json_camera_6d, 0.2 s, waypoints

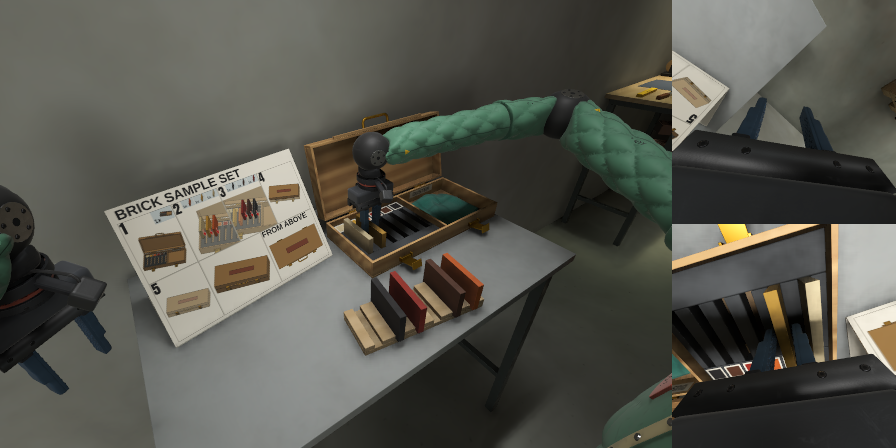R 91 4 888, 4 82 57, -84 34 -42, 24. L -322 174 419, 5 83 56, -38 54 -76, 48. Camera 577, -5 -83 -56
{"right": {"position": [0.091, 0.004, 0.888], "rotation": [0.540, 0.457, -0.707, -0.841, 0.337, -0.423], "gripper": 0.024}, "left": {"position": [-0.322, 0.174, 0.419], "rotation": [0.925, 0.175, -0.337, -0.376, 0.536, -0.756], "gripper": 0.048}}

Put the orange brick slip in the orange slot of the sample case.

{"right": {"position": [0.092, -0.019, 0.871], "rotation": [0.539, 0.450, -0.712, -0.841, 0.338, -0.423], "gripper": 0.029}, "left": {"position": [-0.322, 0.174, 0.418], "rotation": [0.925, 0.175, -0.337, -0.376, 0.536, -0.756], "gripper": 0.048}}
